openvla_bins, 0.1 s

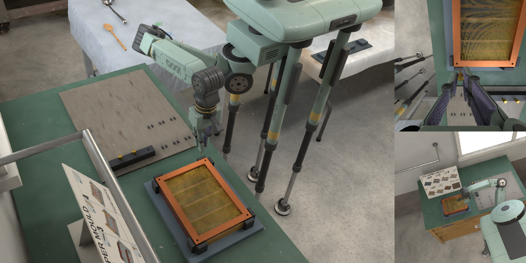R 17 36 1174, -5 71 70, -86 32 -39, 11. Base. Camera 990, 4 -71 -70

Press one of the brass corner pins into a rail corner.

130 130 129 128 128 128 0 128 128 128
